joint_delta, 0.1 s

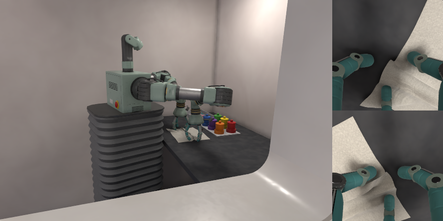R joints 89 47 -106 131 -133 101 34, 362 -224 897, -2 -11 -99, -94 -34 5, 46, tips 0 -28 147, 23 13 147, -32 22 146. L joints 93 10 -109 110 -122 93 32, 395 7 897, 2 10 -99, 76 -65 -5, 61, tips 0 41 147, 28 -16 147, -35 -23 146. Torso joints 388. Base. Camera -479 -1257 1396, 50 83 -24, 86 -52 1

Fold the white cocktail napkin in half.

R495493500497500499504494t500505500i495497500m498498501 L497493498494502501497491t500495500i495503500m503504500 B500500500
